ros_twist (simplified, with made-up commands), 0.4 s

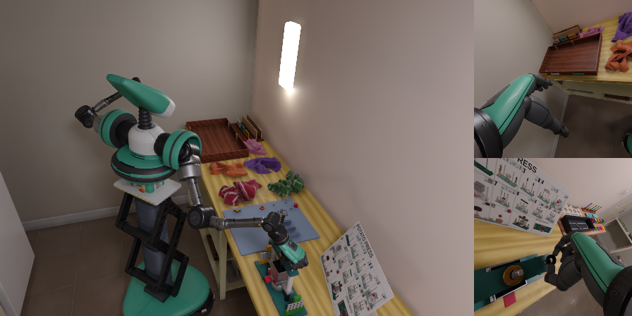R -90 -806 1045, 0 0 -100, 7 -100 0, 9, tips 18 30 107, 18 63 108, 6 44 65, -10 42 57, -22 41 52. L 394 314 1250, 0 0 -100, -100 0 0, 96, tips 15 12 123, 21 -106 124, 4 -106 125, -13 -107 122, -28 -104 102. Base. Camera -960 -1010 2044, 75 41 -52, 50 -86 4

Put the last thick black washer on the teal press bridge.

right_twist: {linear: {x: -0.006, y: -0.004, z: -0.011}, angular: {x: 0.00, y: 0.00, z: 0.00}}
right_gripper: {position: 0.000}
right_thumb: {thumb_x: 0.000, thumb_y: 0.000, thumb_z: 0.000}
right_index: {index_x: 0.000, index_y: 0.000, index_z: 0.000}
right_middle: {middle_x: 0.000, middle_y: 0.000, middle_z: 0.000}
right_ring: {ring_x: 0.000, ring_y: 0.000, ring_z: 0.000}
right_little: {little_x: 0.000, little_y: 0.000, little_z: 0.000}
left_twist: {linear: {x: 0.000, y: 0.000, z: 0.000}, angular: {x: 0.00, y: 0.00, z: 0.00}}
left_gripper: {position: 0.096}
left_thumb: {thumb_x: 0.000, thumb_y: 0.000, thumb_z: 0.000}
left_index: {index_x: 0.000, index_y: 0.000, index_z: 0.000}
left_middle: {middle_x: 0.000, middle_y: 0.000, middle_z: 0.000}
left_ring: {ring_x: 0.000, ring_y: 0.000, ring_z: 0.000}
left_little: {little_x: 0.000, little_y: 0.000, little_z: 0.000}
cmd_vel: {linear: {x: 0.000, y: 0.000}, angular: {z: 0.000}}
